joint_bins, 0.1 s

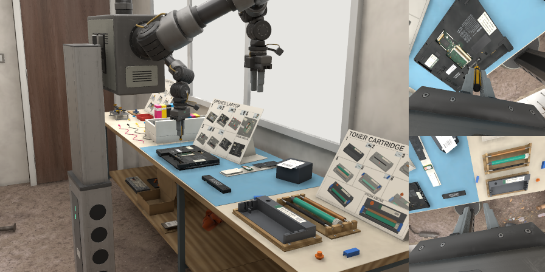R joints 128 40 -124 123 -69 20 -12, 448 -291 1242, 0 0 -100, -1 -100 0, 30. L joints 83 40 -120 114 -59 -19 -78, 410 283 957, 0 0 -100, -85 -52 0, 14. Torso joints 931. Base. Camera -498 -1609 1457, 47 85 -24, 88 -48 0

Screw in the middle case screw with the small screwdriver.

128 128 128 128 128 128 128 69 131 127 123 129 133 127 84 0 128 128 128 128
